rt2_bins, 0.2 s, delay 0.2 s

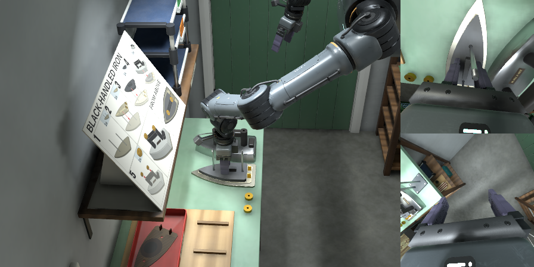R 245 -370 1021, 27 0 -96, -47 -87 -13, 94. L 441 131 843, 0 0 -100, -3 -100 0, 35. Base. Camera 325 1468 2178, 11 -74 -66, -99 -9 -6

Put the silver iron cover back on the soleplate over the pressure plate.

0 128 128 128 128 128 128 0 127 126 161 128 128 128 120 128 128 128
